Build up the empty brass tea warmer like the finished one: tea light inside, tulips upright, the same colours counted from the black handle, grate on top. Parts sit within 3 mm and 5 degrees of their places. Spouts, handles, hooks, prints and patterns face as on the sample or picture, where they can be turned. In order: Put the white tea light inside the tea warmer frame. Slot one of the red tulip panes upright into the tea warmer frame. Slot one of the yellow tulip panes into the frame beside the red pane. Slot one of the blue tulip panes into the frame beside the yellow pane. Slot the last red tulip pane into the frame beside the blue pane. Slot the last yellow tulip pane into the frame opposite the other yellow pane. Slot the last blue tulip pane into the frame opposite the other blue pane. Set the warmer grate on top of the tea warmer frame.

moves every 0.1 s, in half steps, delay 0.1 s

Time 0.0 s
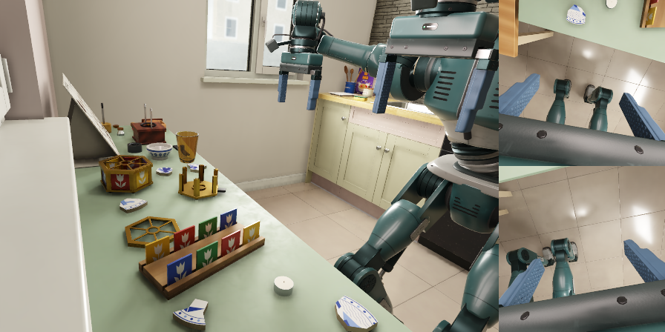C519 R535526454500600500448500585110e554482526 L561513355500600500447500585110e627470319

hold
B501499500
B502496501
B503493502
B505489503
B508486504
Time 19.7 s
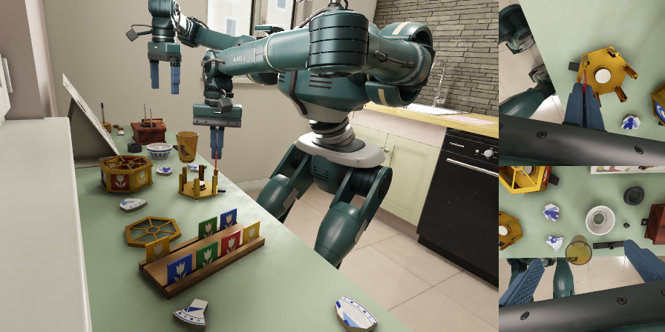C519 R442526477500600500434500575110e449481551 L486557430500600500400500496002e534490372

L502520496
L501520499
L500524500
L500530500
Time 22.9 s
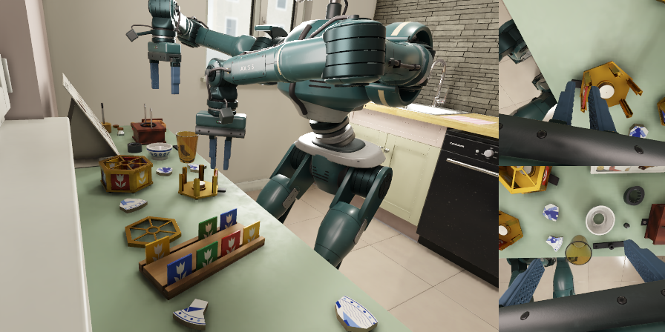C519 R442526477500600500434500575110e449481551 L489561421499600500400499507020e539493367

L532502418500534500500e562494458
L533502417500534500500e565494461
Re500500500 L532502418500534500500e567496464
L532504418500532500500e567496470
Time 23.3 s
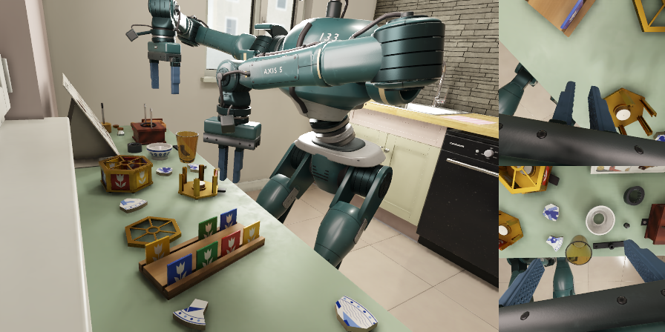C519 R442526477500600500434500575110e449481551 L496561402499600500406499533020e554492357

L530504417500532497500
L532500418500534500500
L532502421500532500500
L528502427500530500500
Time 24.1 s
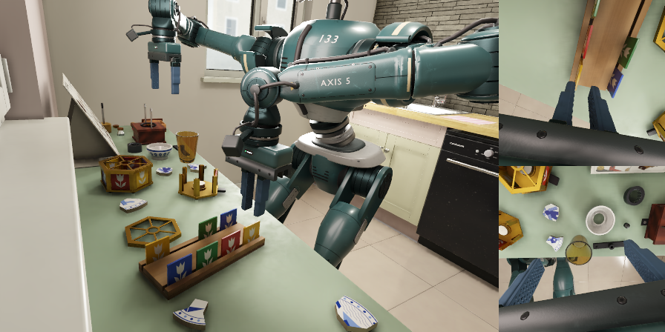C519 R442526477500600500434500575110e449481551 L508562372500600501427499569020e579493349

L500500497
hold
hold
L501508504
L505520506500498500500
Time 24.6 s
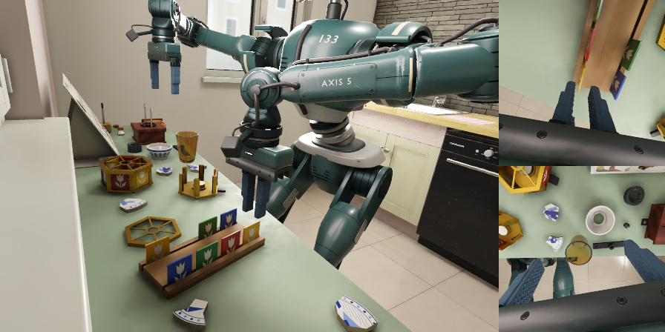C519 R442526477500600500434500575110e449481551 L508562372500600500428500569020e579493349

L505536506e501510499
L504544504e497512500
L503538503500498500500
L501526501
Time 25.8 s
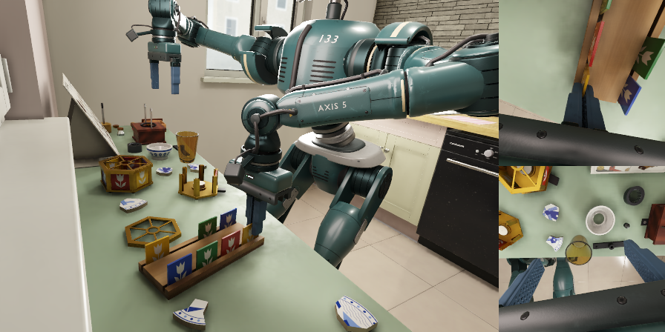C519 R442526477500600500434500575110e449481551 L509573373500600500427500568002e578497349

L500488500
L500472500500502500500
L500454500500510500500
L499440501500520500500
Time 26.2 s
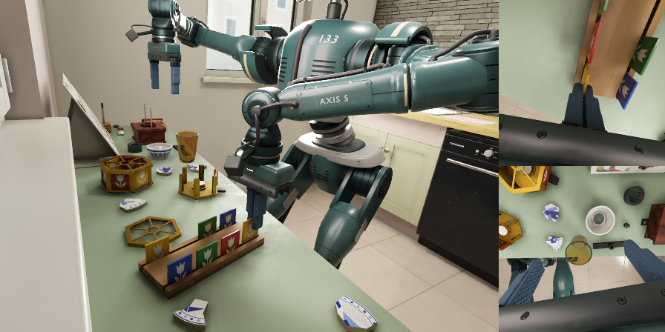C519 R442526477500600500434500575110e449481551 L509569373500600500428500569002e579496349

L495436510500528500500
L492444521500532500500
L484464536500534500500e476476506
L476484551500534500500
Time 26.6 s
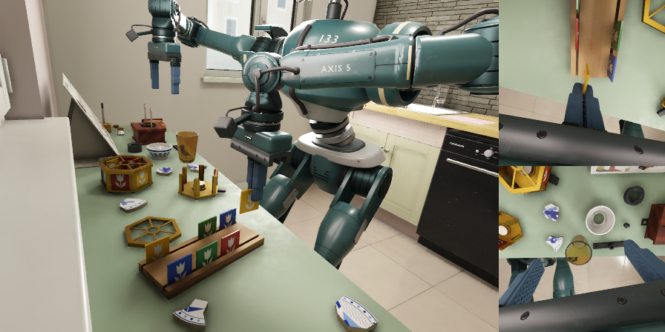C519 R442526477500600500434500575110e449481551 L508556376500600500444500583002e579491349

L471496563500534500500
L470502569500534500500
L469504570500534500500
L467504572501536501500
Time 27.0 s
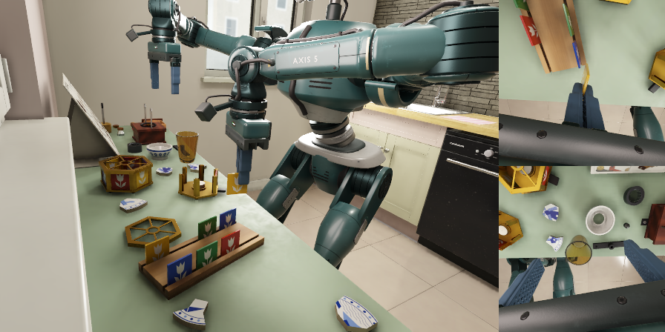C519 R442526477500600500434500575110e449481551 L502555390500600500468500595002e568489352

L469502570501534501500e438500526
L468502569500534500500e436496530
L468504569500534500500e439498533
L470504569500534500500
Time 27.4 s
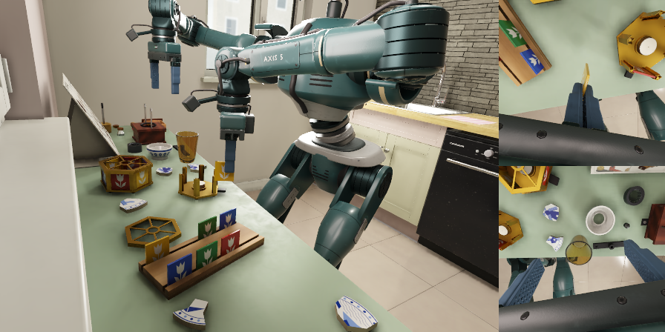C519 R442526477500600500434500575110e449481551 L494556406500600500495500600002e554489358

L469500568500534500500
L469502570501534501500
L469504570501534501500
L468502569500534500500
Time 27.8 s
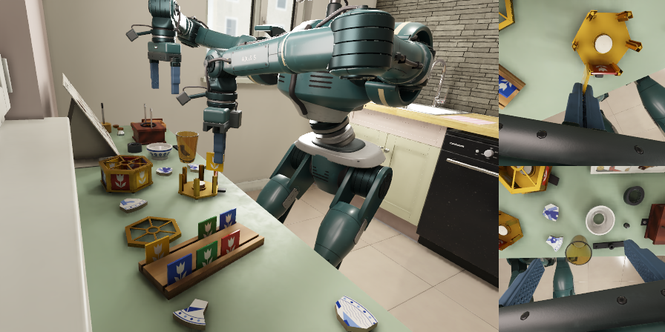C519 R442526477500600500434500575110e449481551 L488556422500600500521500598002e541490366

L469502565500532500500
L474502558499528501500e459496547
L482502540500522503500
L489500523501514501500
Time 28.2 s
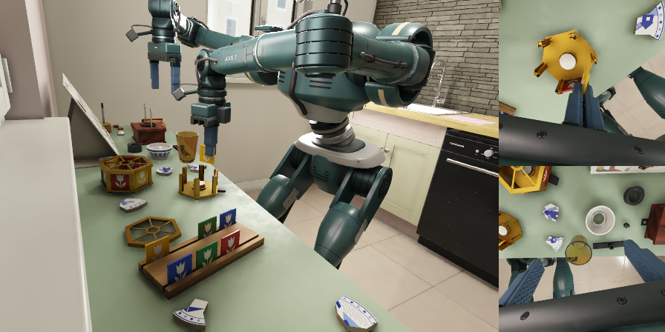C519 R442526477500600500434500575110e449481551 L481557436500600499543501590002e530491377

L494500511
hold
hold
hold
L506500498
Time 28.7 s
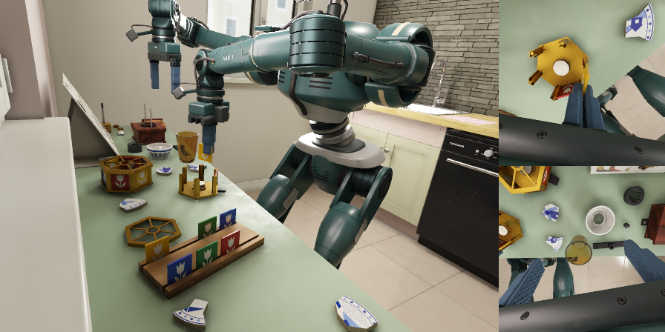C519 R442526477500600500434500575110e449481551 L480557438500600500547500588002e528491379

L513498497
L514498495
L513498497499500499500
hold
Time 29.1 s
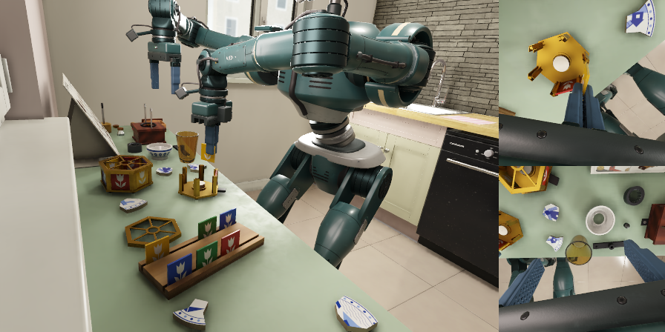C519 R442526477500600500434500575110e449481551 L482556437499600500547500588002e529491378

hold
hold
L506502510
L513506523
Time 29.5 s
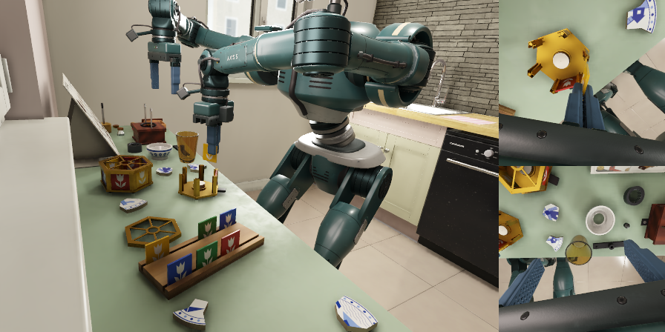C519 R442526477500600500434500575110e449481551 L483556437500600500547500588002e529491378

L519520537
L523536544
L517556531
L508566512
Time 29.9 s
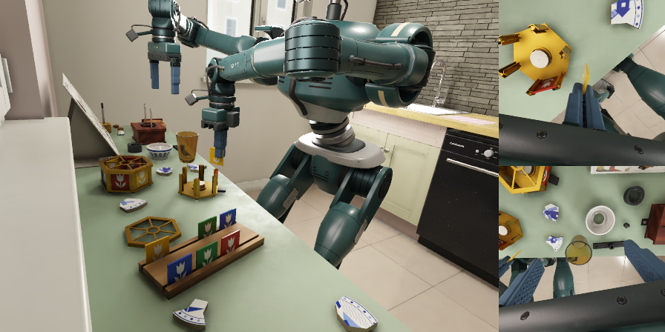C519 R442526477500600500434500575110e449481551 L488562445500600500547500588002e527493381

L501554501
L500536500
L500516500
hold
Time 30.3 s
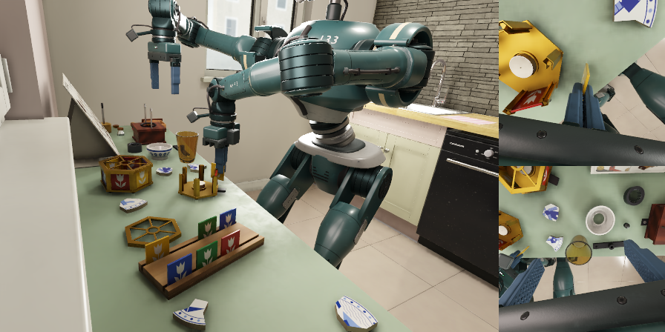C519 R442526477500600500434500575110e449481551 L488573446500600500547500588002e526500382

hold
L500500500
L500504500
L500506500e500498500
L500508500e500498500
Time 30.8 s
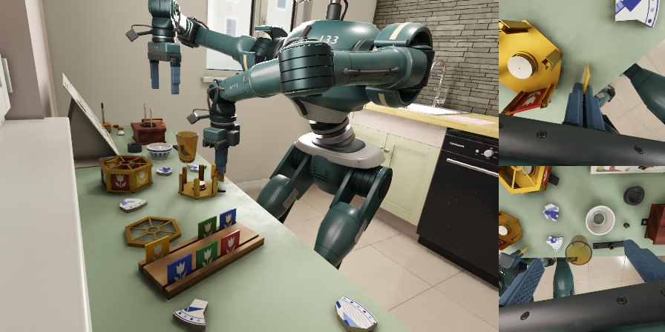C519 R442526477500600500434500575110e449481551 L488573446500600500547500588002e526500383

L500508500
L500508500
L500500500
hold
hold
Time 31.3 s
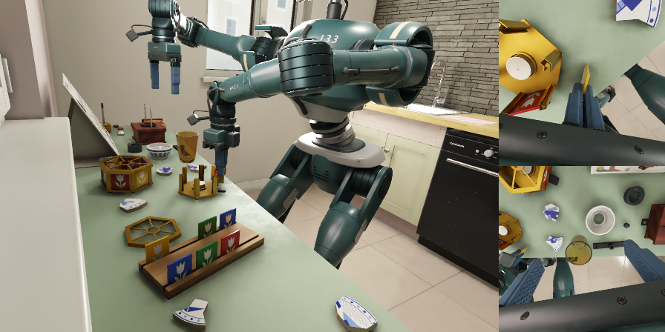C519 R442526477500600500434500575110e449481551 L488574446500600500547500588002e526500383

hold
hold
hold
L500500500500500500511
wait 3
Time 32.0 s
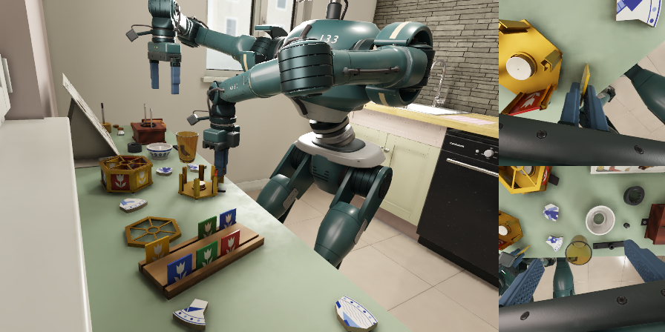C519 R442526477500600500434500575110e449481551 L488574446500600500547500588012e526500383

L499500501
L494500502
L491500505
L491500505
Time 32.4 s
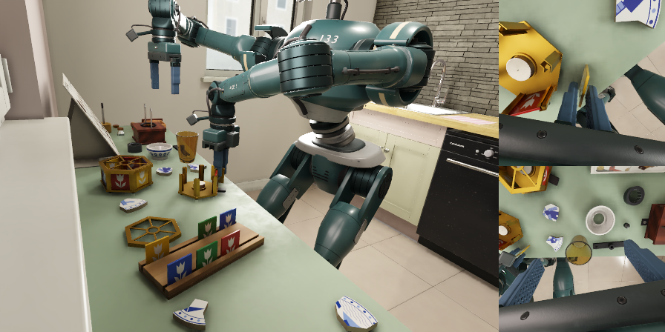C519 R442526477500600500434500575110e449481551 L488574446500600500547500588013e525500383

L493498504
hold
L499500501
hold
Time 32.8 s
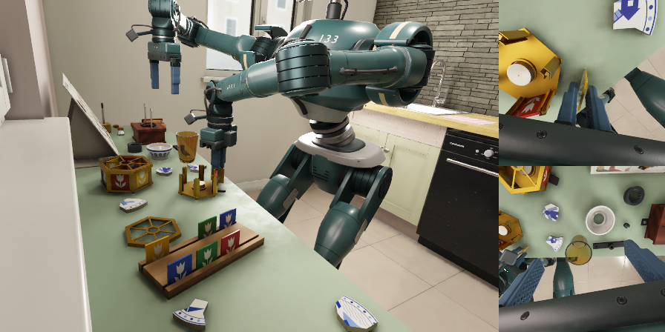C519 R442526477500600500434500575110e449481551 L486574447500600500547500588013e525500384

hold
L500500500501500501487
hold
hold
L500500500
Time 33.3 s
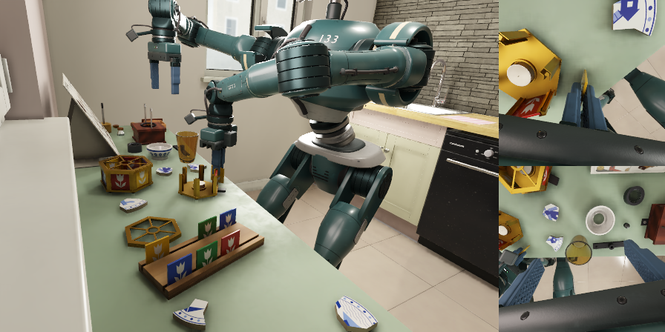C519 R442526477500600500434500575110e449481551 L486574447499600500547500588003e525500384

hold
hold
L500496500
L500482500
L500462500
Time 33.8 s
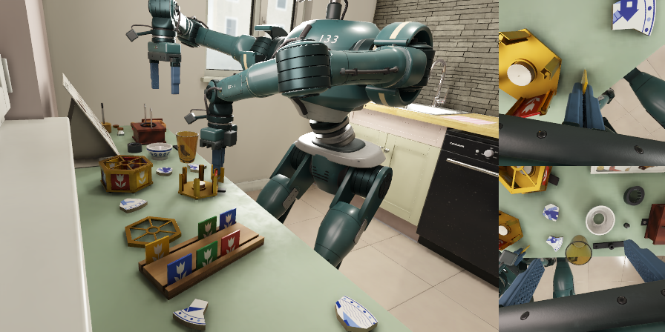C519 R442526477500600500434500575110e449481551 L486573447500600500547500588002e525500384

L499440499
L495428491
L483440472
L476460457
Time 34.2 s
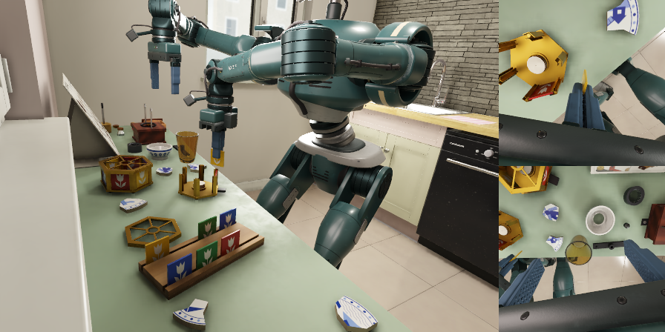C519 R442526477500600500434500575110e449481551 L485560445499600500547500588002e526494382

L477484462
L485496474
hold
hold
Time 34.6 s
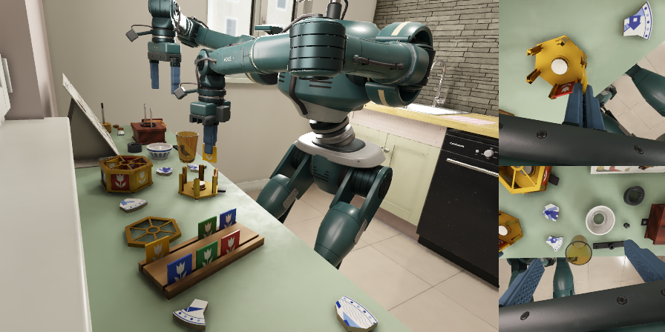C519 R442526477500600500434500575110e449481551 L481557438500600500547500588002e528492379

L500502500
hold
hold
L500508500
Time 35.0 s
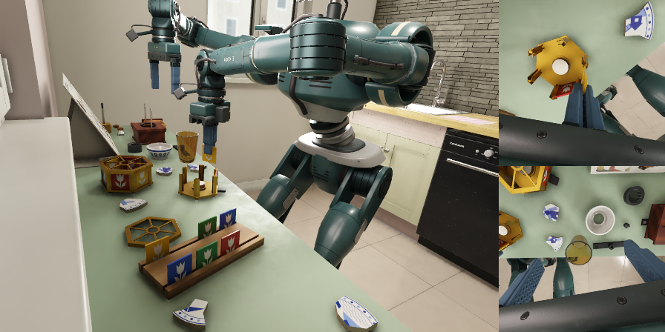C519 R442526477500600500434500575110e449481551 L481557438500600500547500588002e528492379

L501516499e500502500
L501518499e500500500
L501520501
L500526500
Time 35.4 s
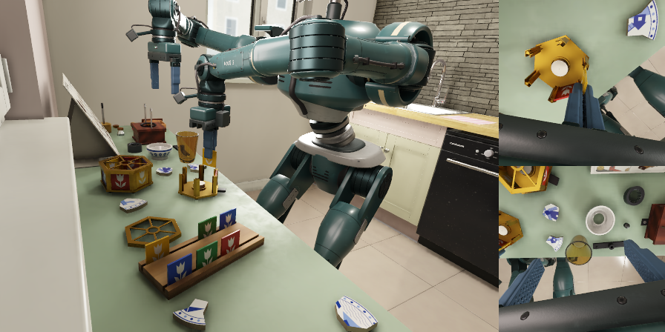C519 R442526477500600500434500575110e449481551 L481560438500600500547500588002e528493379

L500530500
L500530500
L500528500
L500526500
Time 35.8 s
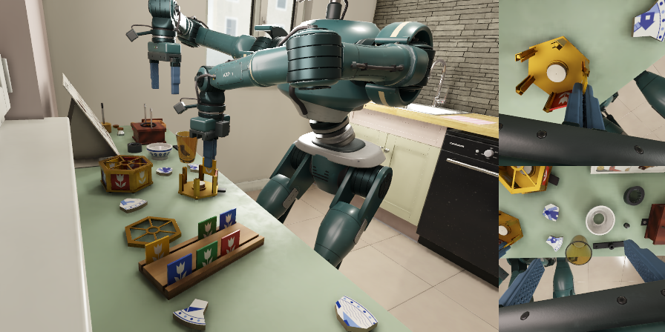C519 R442526477500600500434500575110e449481551 L481566438500600500547500588002e528496379

L500522500
L500516500
L500512500
L500508500
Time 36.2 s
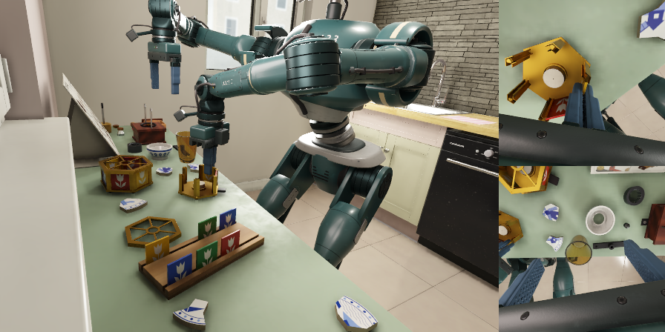C519 R442526477500600500434500575110e449481551 L481571438500600500547500588002e528499380

hold
hold
L500502500500500500518
hold
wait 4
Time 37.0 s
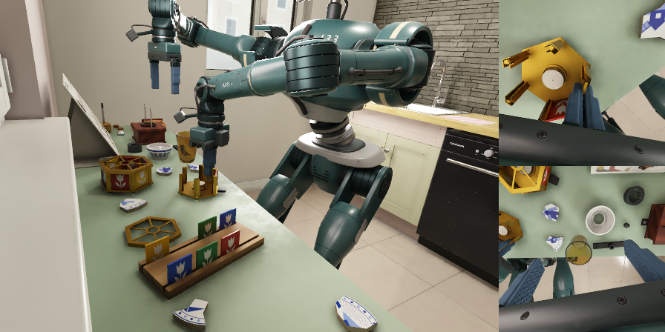C519 R442526477500600500434500575110e449481551 L481572438500600500547500588002e527500380

hold
hold
L500496500
L500486500
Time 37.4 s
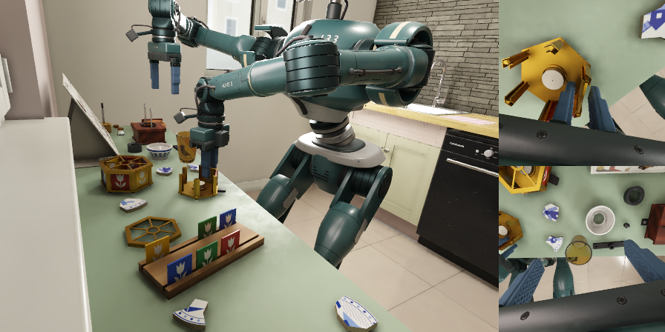C519 R442526477500600500434500575110e449481551 L481572438500600500547500588020e527500380

L500472497
L502454490500496500500
L505446482500490500500
L509462468500478500500
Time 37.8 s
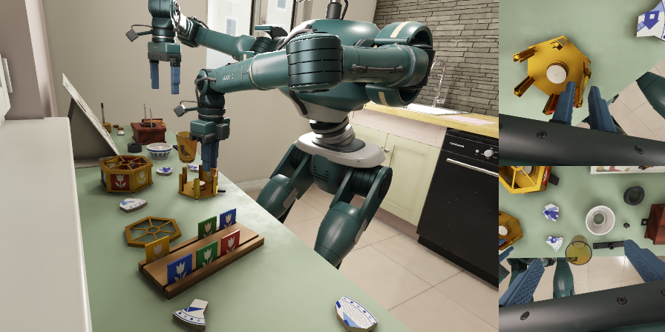C519 R442526477500600500434500575110e449481551 L481566437499600500546500589020e528497379

L511486458500470500500e527486468
L514498450501466499500e529488469
L516502449501464499500e535496464
L516502449500464500500e533500468
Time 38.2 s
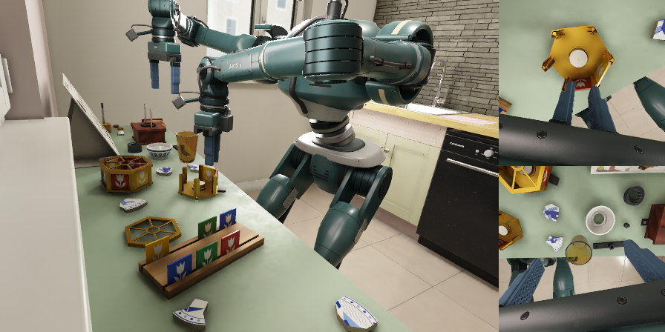C519 R442526477500600500434500575110e449481551 L484561428500600500527500596020e534493372

L514502447500464500500
L514504447500464500500
L514500447500464500500
L516502446499464499500
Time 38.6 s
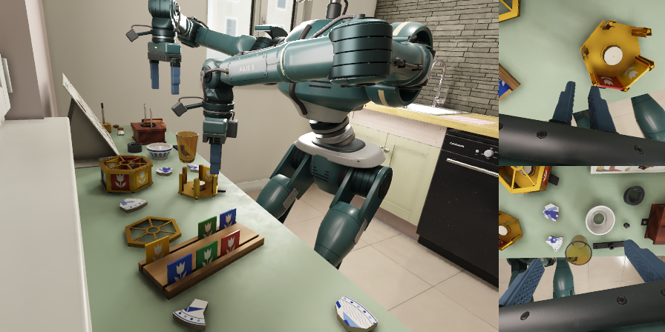C519 R442526477500600500434500575110e449481551 L487561416499600501499499600020e542493365

L517502447499466499500
L516502449500466500500
L514502447500464500500
L514502447500464500500
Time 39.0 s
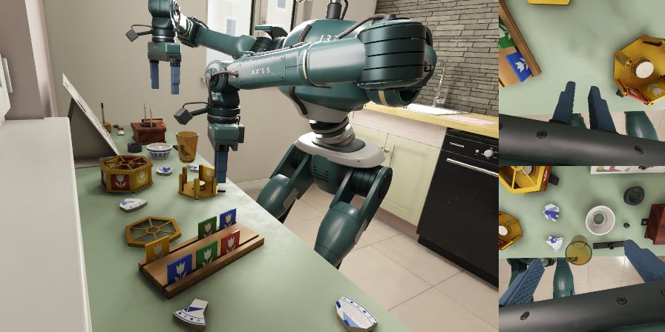C519 R442526477500600500434500575110e449481551 L490562405499600500472500596020e550493359

L514502447500464500500
L514502447501464499500e532496485
L514502447500466497500
L513500451499468499500
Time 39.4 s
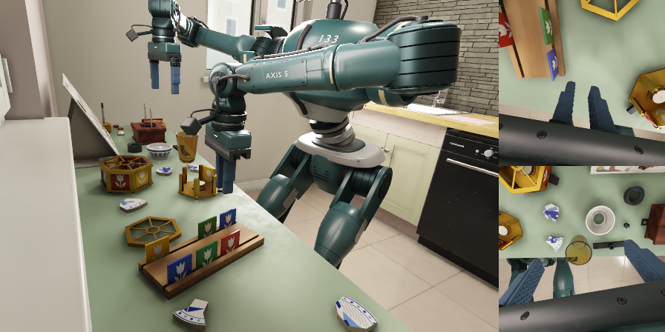C519 R442526477500600500434500575110e449481551 L494562393500600501446499584020e559493355

L512502457500472500500
L509500468500478500500
L507500481500486500500
L502500493
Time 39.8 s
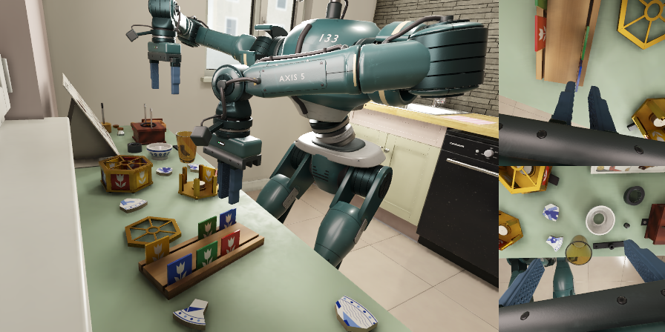C519 R442526477500600500434500575110e449481551 L496562383500600501429500571020e565493353

hold
L500500500
hold
L500502500
L499510499
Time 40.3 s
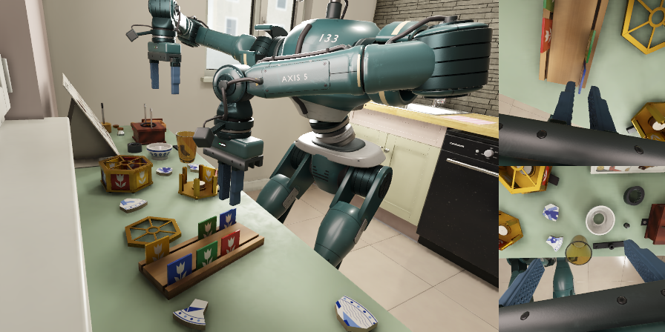C519 R442526477500600500434500575110e449481551 L497562382500600501428500569020e565493352

L499520499500498500500
L500534497
L500544497
L499538499499500501500
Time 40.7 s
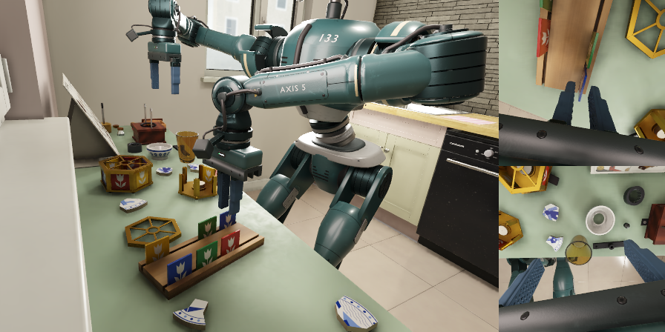C519 R442526477500600500434500575110e449481551 L497568382500600501427500569020e565495353

L500524500
L500512500
L500504500
hold
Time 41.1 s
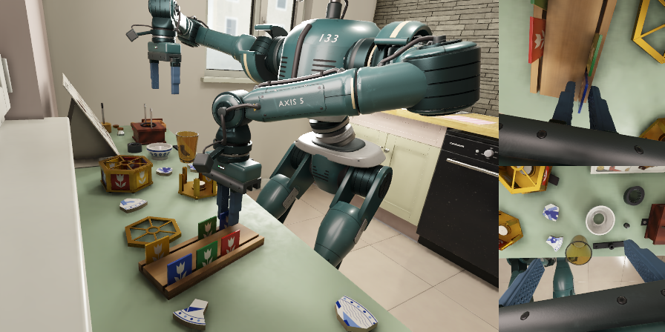C519 R442526477500600500434500575110e449481551 L496573381500600500427500568020e564499353

L500498500500500500480
L500500500
L500500500
Le496492501
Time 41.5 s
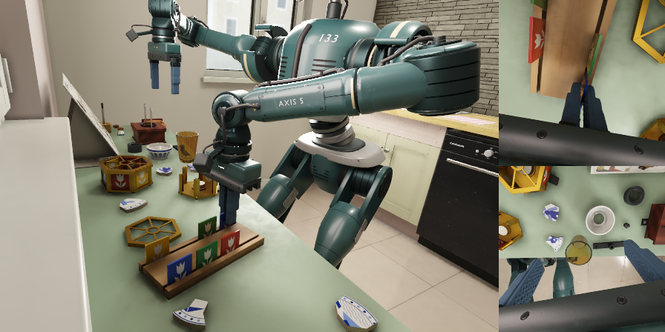C519 R442526477500600500434500575110e449481551 L496573382500600500427500568003e564499353

L500498500
L500488500
L500474500
L500452500500502500500
